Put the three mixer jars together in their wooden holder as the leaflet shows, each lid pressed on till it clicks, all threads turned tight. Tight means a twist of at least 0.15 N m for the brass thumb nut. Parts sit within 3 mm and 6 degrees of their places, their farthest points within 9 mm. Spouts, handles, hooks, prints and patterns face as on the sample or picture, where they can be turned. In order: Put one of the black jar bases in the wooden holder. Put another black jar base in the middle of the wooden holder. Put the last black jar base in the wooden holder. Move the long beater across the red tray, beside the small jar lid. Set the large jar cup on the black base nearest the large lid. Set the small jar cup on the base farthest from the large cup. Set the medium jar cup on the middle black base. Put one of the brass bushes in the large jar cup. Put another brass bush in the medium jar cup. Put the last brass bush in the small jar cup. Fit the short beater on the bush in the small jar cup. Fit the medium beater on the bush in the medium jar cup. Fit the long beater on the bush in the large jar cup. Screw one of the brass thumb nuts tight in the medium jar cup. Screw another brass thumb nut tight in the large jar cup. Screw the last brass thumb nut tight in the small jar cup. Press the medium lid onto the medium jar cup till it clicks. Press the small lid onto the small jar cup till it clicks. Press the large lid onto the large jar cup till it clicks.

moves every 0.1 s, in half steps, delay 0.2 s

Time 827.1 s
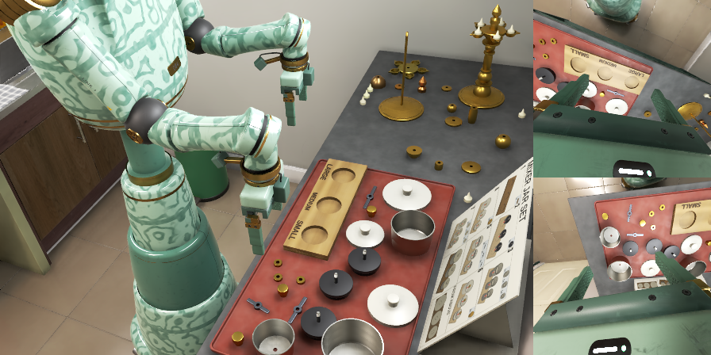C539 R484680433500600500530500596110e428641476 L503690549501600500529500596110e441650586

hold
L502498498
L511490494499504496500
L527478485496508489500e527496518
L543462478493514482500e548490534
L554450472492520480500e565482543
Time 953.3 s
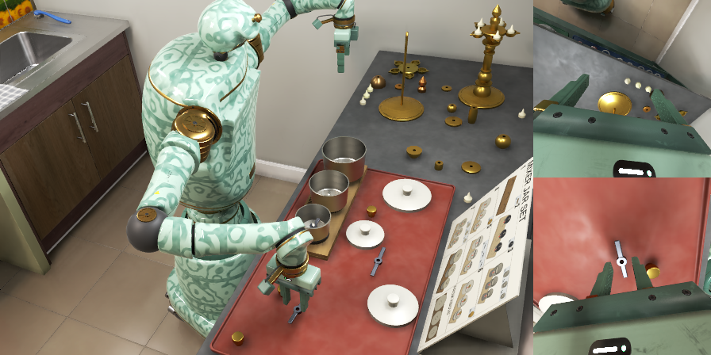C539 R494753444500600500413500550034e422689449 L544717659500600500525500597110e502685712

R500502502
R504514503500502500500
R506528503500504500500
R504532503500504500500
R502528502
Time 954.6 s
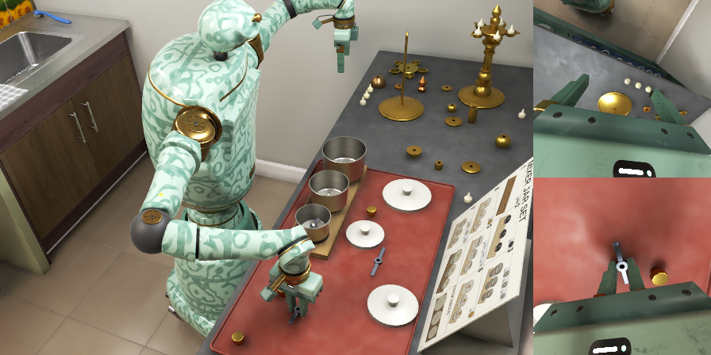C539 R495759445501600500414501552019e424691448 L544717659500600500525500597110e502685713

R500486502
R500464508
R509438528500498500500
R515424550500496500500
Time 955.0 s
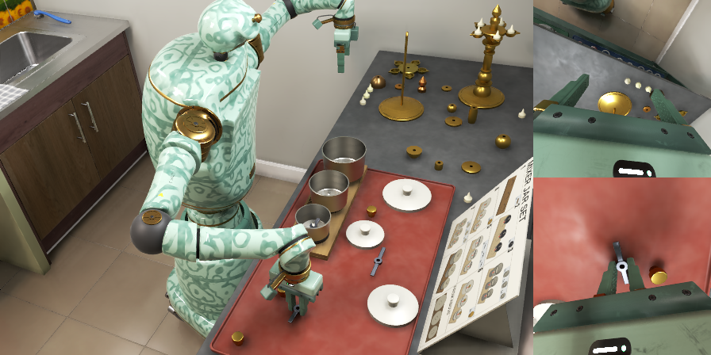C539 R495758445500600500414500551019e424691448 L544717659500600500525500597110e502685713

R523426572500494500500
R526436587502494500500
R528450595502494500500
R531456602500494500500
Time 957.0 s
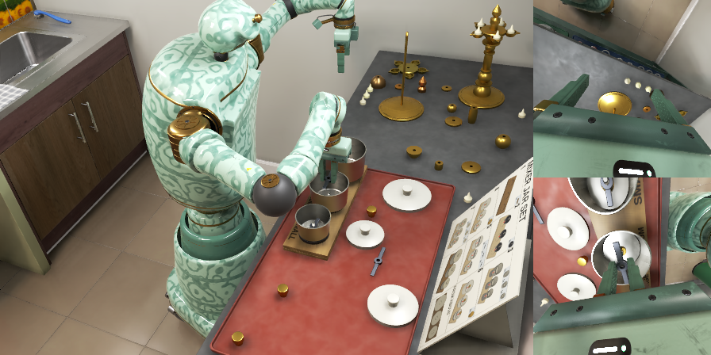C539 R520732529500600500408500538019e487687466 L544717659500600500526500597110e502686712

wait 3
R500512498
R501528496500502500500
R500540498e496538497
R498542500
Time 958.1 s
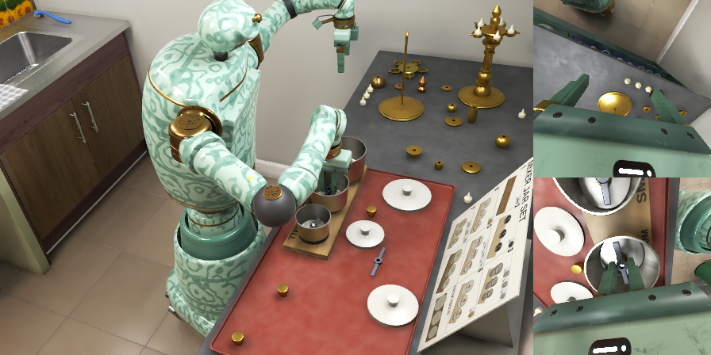C539 R520742529500600500408500539019e486695466 L544717659500600500525500597110e502685713

R498516500
R498514500
hold
hold
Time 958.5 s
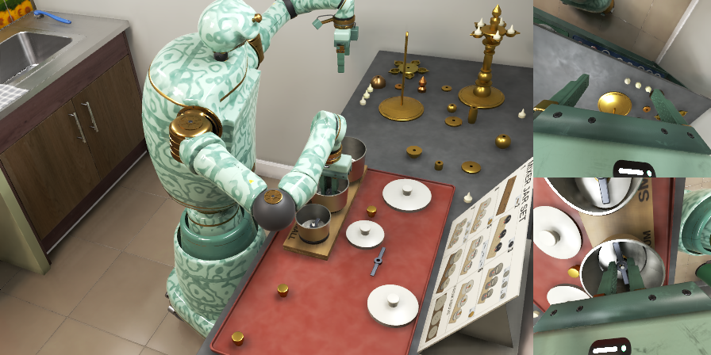C539 R521746529500600500408500539019e486698466 L544717659500600500525500597110e502685713

hold
R500502500
R502502500
hold
R500500502
R498502502
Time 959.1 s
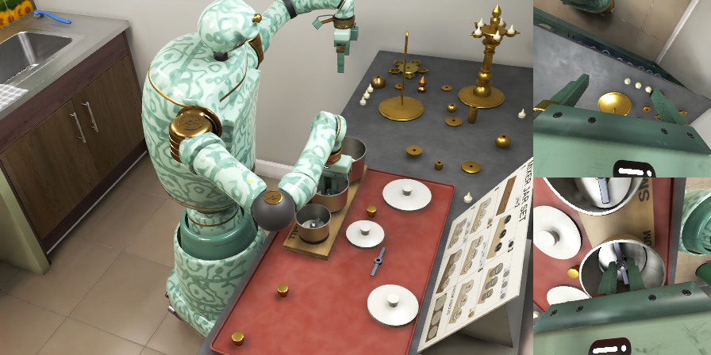C539 R521746529500600500408500539019e486698466 L544717659500600500525500597110e502685712

R496502501
hold
R496500497
R499498496
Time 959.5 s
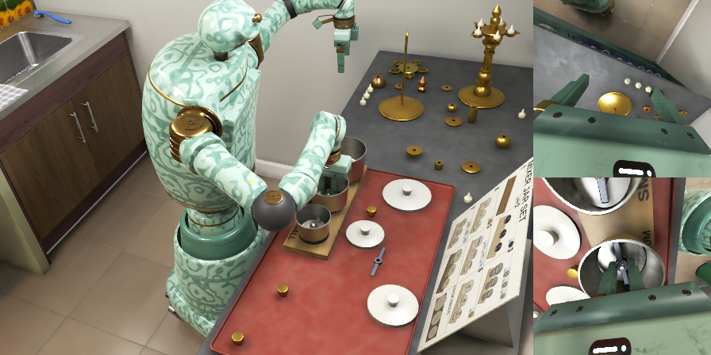C539 R520746529500600500408500539019e486698466 L544717659500600500525500597110e502685712

R501498496
R502498498
R504500501
R502500502
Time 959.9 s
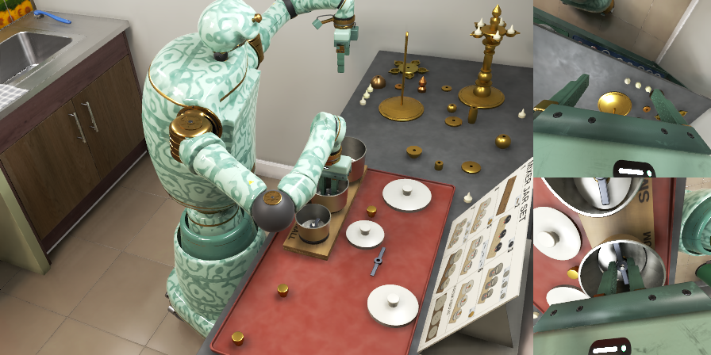C539 R520746529500600500408500539019e485698466 L544717659500600500525500597110e502685713

R498500502
R498500500
hold
hold
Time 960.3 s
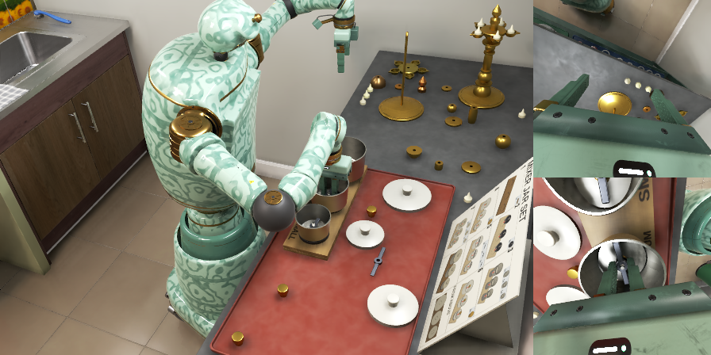C539 R520746529500600500408500539019e486698466 L544717659500600500525500597110e502685712

hold
R500504500
R500508502500500500511
hold
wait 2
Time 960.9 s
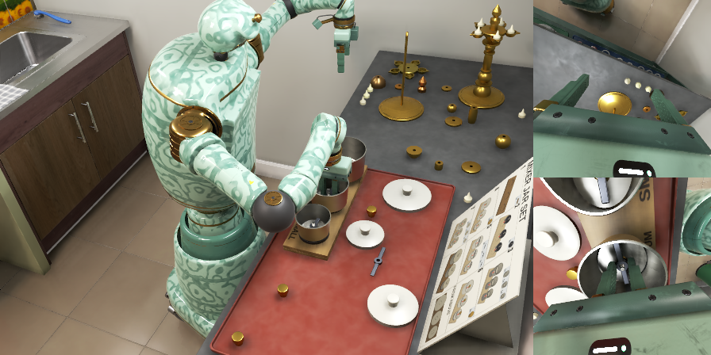C539 R521747529500600500408500539030e486699466 L544717659500600500525500597110e502685713

R498496500
R498478500
R498454500
R500432500
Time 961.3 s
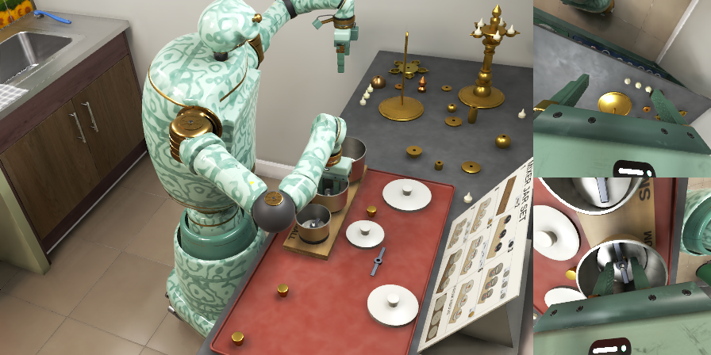C539 R521747529500600500408500539030e486699466 L544717659500600500525500597110e502685713

R500424498500500500504
R507436485
R517456467500502500500e486480489
R530478439
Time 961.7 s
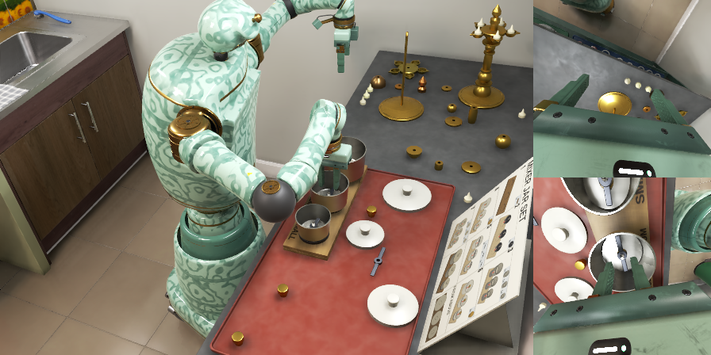C539 R521735529500600500408500539034e486690466 L544717659500600500525500597110e502685713

R540494418500502500500
R545510407500504502500
R547520407500504500500
R547530407
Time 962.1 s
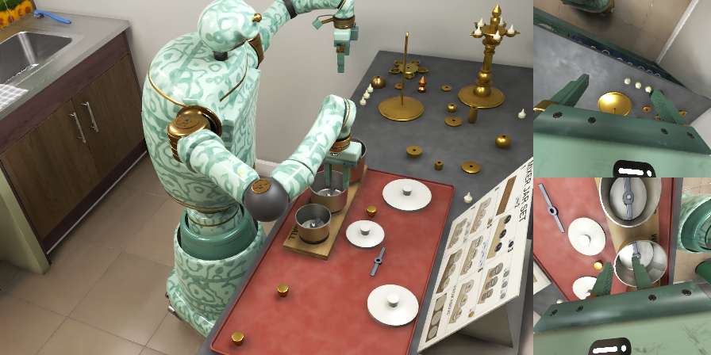C539 R526729517500600500408500540034e482688462 L544717659500600500525500597110e501685713

R544540409498504500500
R543550413
R542558419500504498500
R537562428
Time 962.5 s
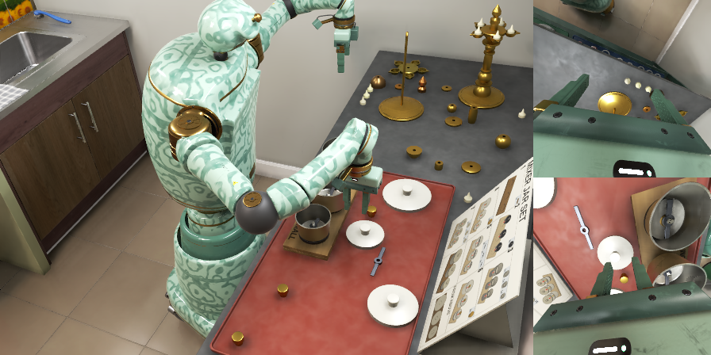C539 R536735498499600500410499543034e477693459 L544717659500600500525500597110e501685713

R531562437498502498500
R523552456498502500500
R516538472
R507522487
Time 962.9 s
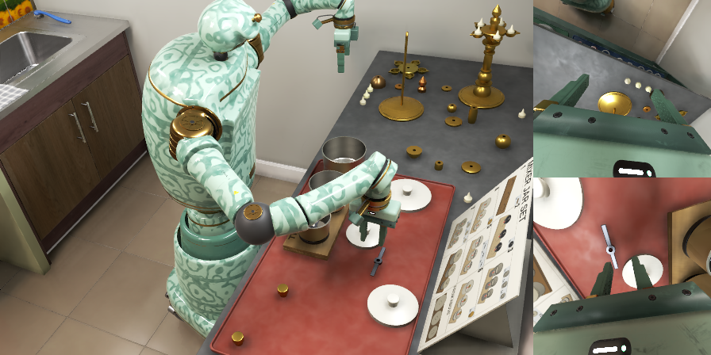C539 R544747483500600501410499544034e476701460 L544717659500600500525500597110e501685713

R503510494
hold
R500500500
hold
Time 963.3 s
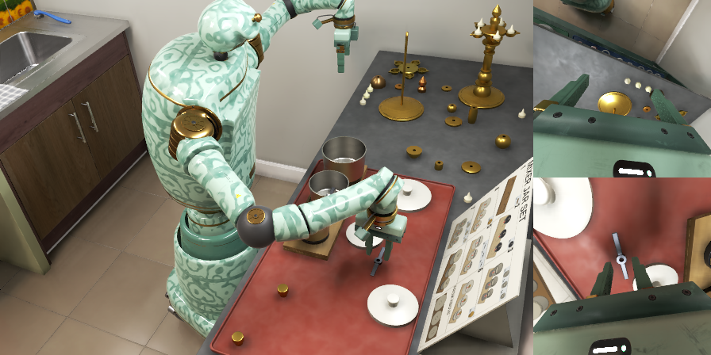C539 R546753479499600500411499545034e477704461 L544717659500600500525500597110e501685713

hold
R500514500500504500500
R502530500500508500500
R502534502
R500526502498502498500
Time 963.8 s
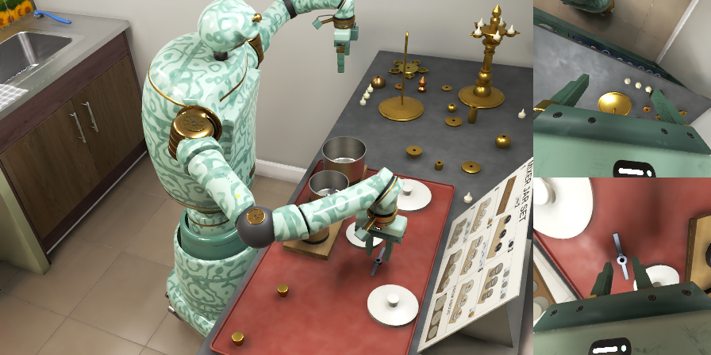C539 R546754479500600500411500546034e477705461 L544717659500600500525500597110e501685713

R498516500
hold
hold
R498504500500500502466
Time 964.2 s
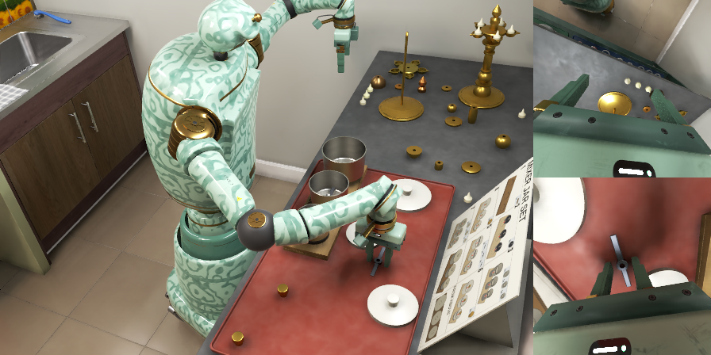C539 R547759479501600500412501548034e476708461 L544717659500600500525500597110e501685713

hold
hold
hold
R498502500
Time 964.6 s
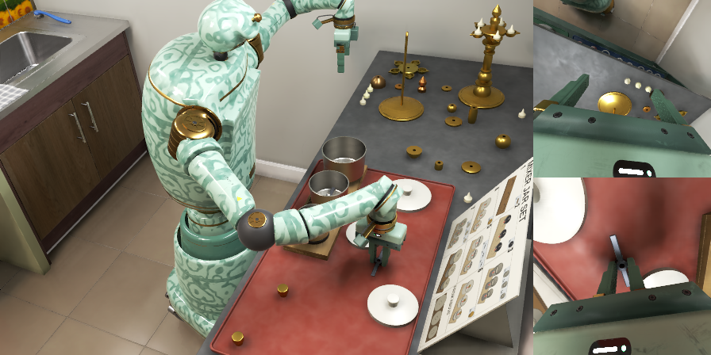C539 R547759479500600500412501548019e476708461 L544717659500600500525500597110e501685713

R498486502
R497468507
R495442526500498500500
R491426547
R489424567500498500500
